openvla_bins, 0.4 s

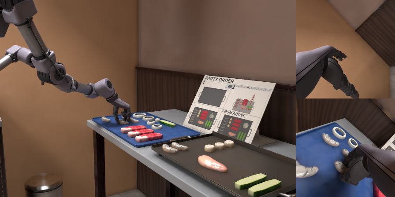R -143 122 1569, 0 98 17, 85 -9 52, 22, tips 15 27 124, 22 64 126, 5 64 126, -11 40 66, -27 37 59. L -580 -123 1691, -2 78 62, -30 59 -75, 96, tips 15 12 123, 26 -105 124, 5 -106 125, -16 -106 122, -40 -102 103. Base. Camera 1261, 0 -98 -17

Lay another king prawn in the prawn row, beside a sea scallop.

128 128 128 128 128 128 13 129 133 127 128 127 127 128 127 127 128 128 126 128 128 127 128 128 128 128 128 128 255 128 128 128 128 128 128 128 128 128 128 128 128 128 128 128 128 128 128
